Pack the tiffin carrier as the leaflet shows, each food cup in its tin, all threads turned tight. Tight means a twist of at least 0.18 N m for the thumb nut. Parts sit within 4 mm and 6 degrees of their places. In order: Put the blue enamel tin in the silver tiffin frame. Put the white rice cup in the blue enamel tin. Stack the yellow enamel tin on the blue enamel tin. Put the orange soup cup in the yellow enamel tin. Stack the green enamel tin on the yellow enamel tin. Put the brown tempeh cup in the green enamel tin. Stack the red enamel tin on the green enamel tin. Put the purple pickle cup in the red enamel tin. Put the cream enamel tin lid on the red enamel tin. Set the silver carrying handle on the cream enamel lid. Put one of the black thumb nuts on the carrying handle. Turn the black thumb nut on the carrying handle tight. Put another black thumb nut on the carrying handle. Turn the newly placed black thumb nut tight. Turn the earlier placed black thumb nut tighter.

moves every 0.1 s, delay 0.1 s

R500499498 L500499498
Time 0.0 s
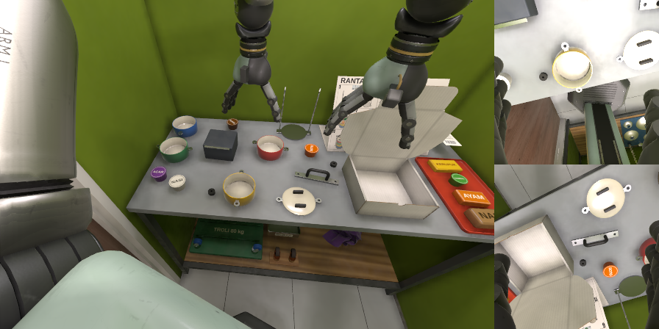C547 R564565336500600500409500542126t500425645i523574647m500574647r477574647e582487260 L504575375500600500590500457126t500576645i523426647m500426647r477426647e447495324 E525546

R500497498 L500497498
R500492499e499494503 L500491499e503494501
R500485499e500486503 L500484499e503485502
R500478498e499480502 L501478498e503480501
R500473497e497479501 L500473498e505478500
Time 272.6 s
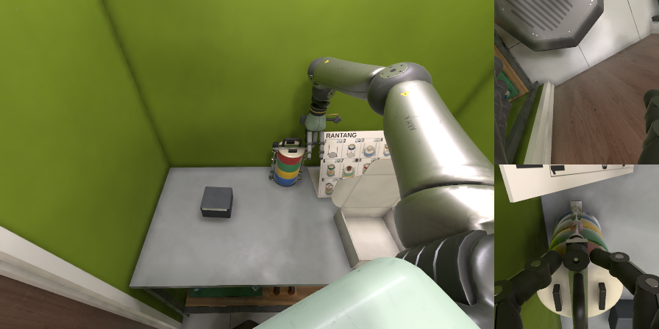C546 R565636414500600499524499403026t500477644i523596635m500520646r477593637e573543342 L445695234509597480447487416126t500576645i523426647m500426647r477426647e461622159 E476546

R500499498500458500500t500504501m500497501
R500499498500473500500e499503501
R499498499500491500500t500501500i500502498m500499500
R499499498500509500500t500503498i500499501m500494497r500504496
R499499498501529500500t500507497i500495504m500489495r500501499
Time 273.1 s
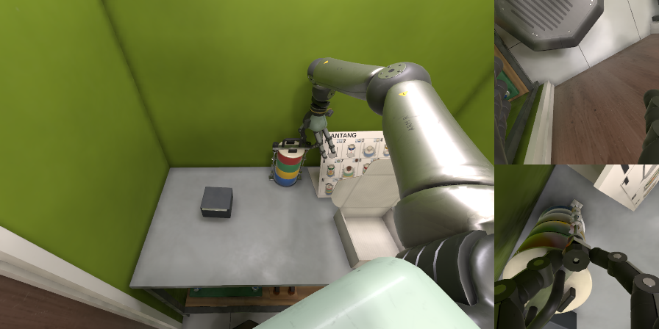C546 R565637414500600499558499418023t500478645i523602629m500519647r477598633e572544342 L445695234509597480447487416126t500576645i523426647m500426647r477426647e461622159 E476546

R500499498501545500500t500507497i500494505m500487495r500497502
R500498498500552500500t500509496i500494505m500484494r500495504
R499498498500553500500t500511496i500494505m500482493r500496503
R499498498500554500500i500493505m500482493r500498502
R500498498500551500500t500509497i500496503m500485495e497501501
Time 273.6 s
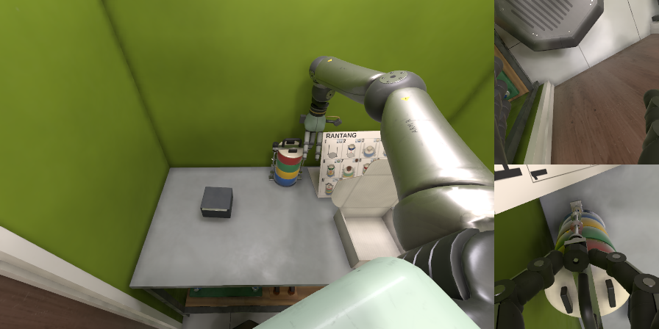C546 R565637414500600500468500405020t500480644i523593636m500517646r477591639e573548342 L445695234509597480447487416126t500576645i523426647m500426647r477426647e461622159 E476546

R500498498500541500500t500503499i500501499m500495498r500499500
R500497498500528500500t500499500i500504497m500501500r500501499
R500498498500509500500i500504497e497497500
R500498498500492500500t500499500m500501500
R499498498500471500500t500499500
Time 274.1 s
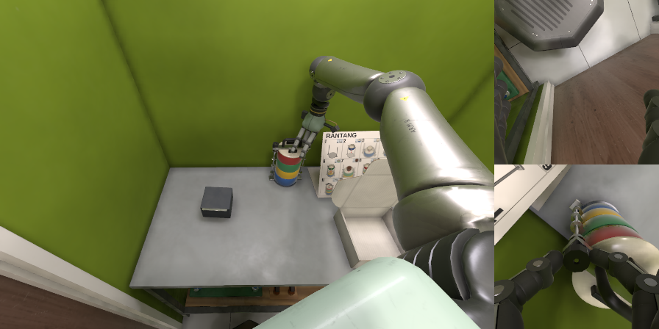C546 R566636414500600499437500423023t500478644i523595635m500519646r477587641e573547342 L445695234509597480447487416126t500576645i523426647m500426647r477426647e461622159 E476546

R499499498500454500500t500498500m500501500
R499499498500447500500t500498500
R499499498501446500500m500500499
R499498498501447500500i500501499r500505497e501496499
R500498498500450500500t500500501i500507494m500499501r500515488
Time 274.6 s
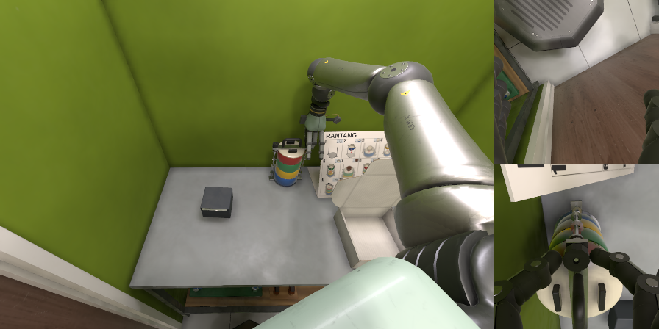C546 R565636414500600500525500403026t500476644i523596635m500520646r477588641e573543342 L445695234509597480447487416126t500576645i523426647m500426647r477426647e461622160 E476546

R500499498500459500500t500504501m500497501r500515488e498502501
R499499499500472500500
R500499498500491500500t500502500m500499500
R499499498500508500500t500504499i500500501m500494498r500504496
R500499498500529500500t500507497i500497503m500487495r500501500
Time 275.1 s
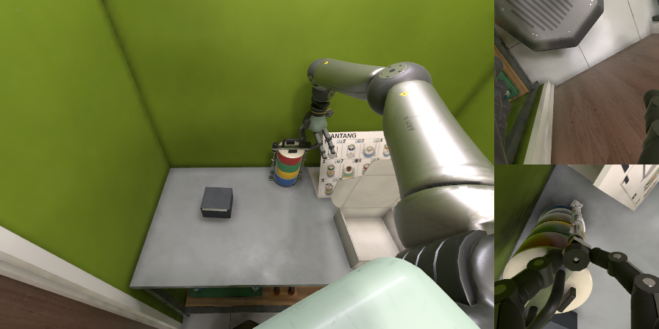C546 R565637414500600499558500418023t500478645i523602629m500519647r477598633e573544342 L445696234509597480447487416126t500576645i523426647m500426647r477426647e461622160 E476546

R499499498500545500500t500509496i500494505m500485494r500497503
R499498498500552500500i500494505m500486495r500494504
R500498498500554499500t500509497i500494505m500486495r500494505
R500498498500553499500t500510497i500494505m500485495r500493505
R500498498501551500500t500508498i500496503m500488496r500496503e500502499
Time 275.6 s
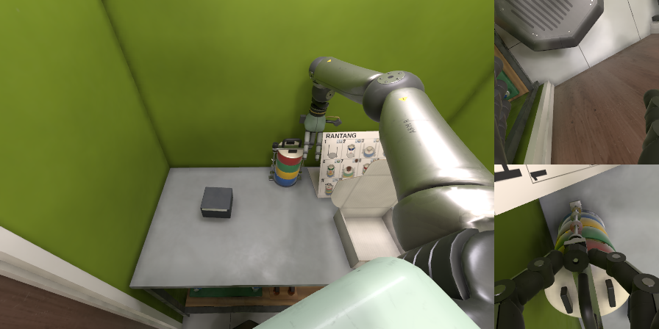C546 R565637414500600499469499405020t500480644i523595636m500517646r477592638e572549342 L445695234509597480447487416126t500576645i523426647m500426647r477426647e461622159 E476546

R500498498501542500500t500503499i500500499m500496499r500500499 Le499502501
R500498498500529500500t500499500i500504497m500500499r500504497e497499500
R500498498500515500500m500500499r500504497
Rt500499500m500501500
Rt500499500
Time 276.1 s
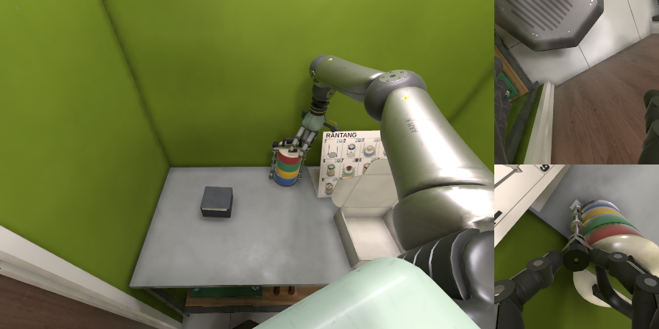C546 R566636414500600500430500429023t500478645i523597634m500519646r477594636e573547342 L445695234509597480447487416126t500576645i523426647m500426647r477426647e461622159 E476546

Rt500497500m500501500
R499499498500499500500i500500499m500501500
R499499498500494500500t500499500m500501500
R499499498499487500500i500500499
R500498498500476500500i500503498m500502500r500504497
R499498498500465500500i500504497r500506495
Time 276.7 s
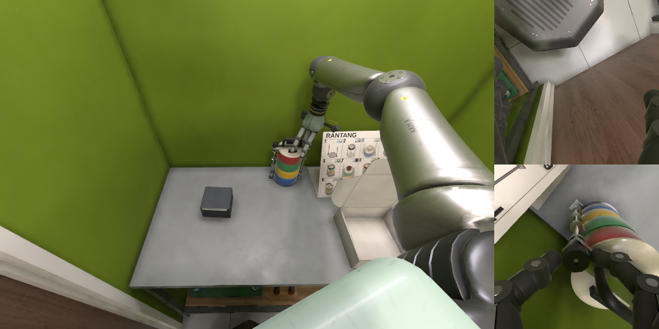C546 R565636414500600499441499420027t500476645i523597633m500521646r477594636e572547342 L445695234509597480447487416126t500576645i523426647m500426647r477426647e461622159 E476546

R500498498500459500500t500499500i500504497m500502500r500507494
R499498499500459500500i500503498
R499499498500459500500r500504497
R499499498501458500500i500501499
R500498498501459501500
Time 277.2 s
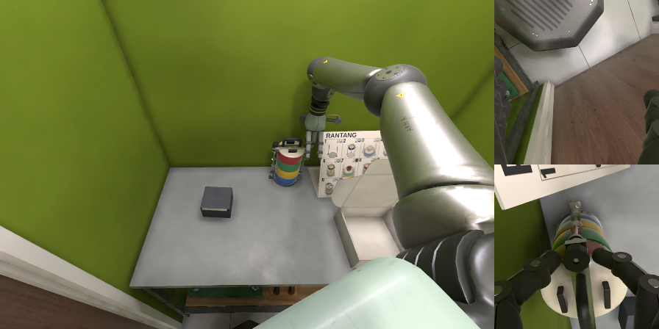C546 R565636414500600499512499401030t500475645i523602630m500523646r477602629e573543342 L445695234509597480447487416126t500576645i523426647m500426647r477426647e461622159 E476546

R500498498500460500500t500502500m500499500e498502501
R499498499500466500500t500505500m500496500
R499500498500475500500
R499499499500491500500t500505500m500496500
R500498498500508500500t500502499m500497499
